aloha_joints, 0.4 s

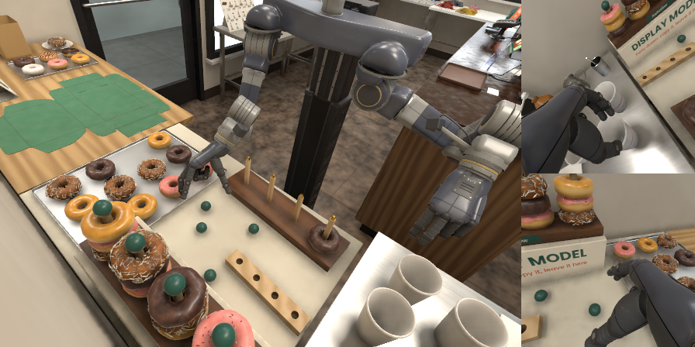R joints -22 34 -16 97 -20 -93 79, 545 17 135, 30 39 -87, 79 -62 0, 96, tips 15 -12 123, 24 106 124, 6 106 125, -10 40 66, -22 40 59. L joints 98 76 -53 100 84 -91 -5, 375 485 258, 0 0 -100, -100 0 0, 39, tips 15 -20 125, 24 -74 125, 6 -74 125, -10 -40 66, -21 -39 59. Torso joints 582. Base. Camera 868 415 689, -60 -42 -68, -64 76 9
[1.714, 1.332, -0.932, 1.743, 1.472, -1.582, -0.088, 0.41, 0.015, -0.020, 0.125, 0.024, -0.074, 0.125, 0.006, -0.074, 0.125, -0.010, -0.040, 0.066, -0.021, -0.039, 0.059, -0.379, 0.596, -0.285, 1.687, -0.354, -1.630, 1.372, 1.00, 0.015, -0.012, 0.123, 0.024, 0.106, 0.124, 0.006, 0.106, 0.125, -0.010, 0.040, 0.066, -0.022, 0.040, 0.059, 0.582, 0.000, 0.000, 0.000]

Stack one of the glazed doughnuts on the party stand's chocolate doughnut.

[1.715, 1.332, -0.933, 1.743, 1.472, -1.582, -0.088, 0.41, 0.015, -0.020, 0.125, 0.024, -0.074, 0.125, 0.006, -0.074, 0.125, -0.010, -0.040, 0.066, -0.022, -0.039, 0.059, -0.189, 0.553, -0.195, 1.632, -0.238, -1.443, 1.179, 1.00, 0.015, -0.012, 0.124, 0.024, 0.105, 0.125, 0.006, 0.106, 0.125, -0.010, 0.040, 0.066, -0.022, 0.040, 0.059, 0.582, 0.000, 0.000, 0.000]
